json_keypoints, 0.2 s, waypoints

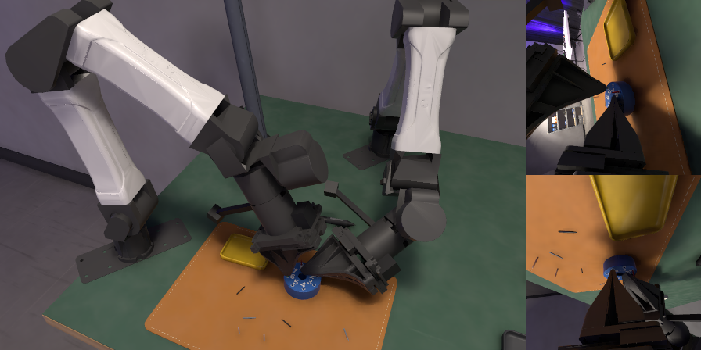R 267 -107 38, 40 27 -87, -60 80 -3, 1. L 278 -71 29, -8 -87 -49, 6 48 -87, 0. Camera 620 -337 567, -69 38 -62, 50 87 -2
{"right": {"points": [219.0, -139.5, 142.7, 273.3, -115.0, 38.0, 260.9, -98.4, 37.5]}, "left": {"points": [287.3, 33.8, 87.4, 278.2, -65.8, 20.3, 277.0, -75.5, 37.8]}}

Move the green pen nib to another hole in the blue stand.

{"right": {"points": [218.2, -138.3, 145.5, 272.6, -114.8, 40.6, 261.3, -98.2, 40.4]}, "left": {"points": [287.3, 34.0, 87.6, 278.2, -65.5, 20.4, 277.0, -75.2, 37.8]}}
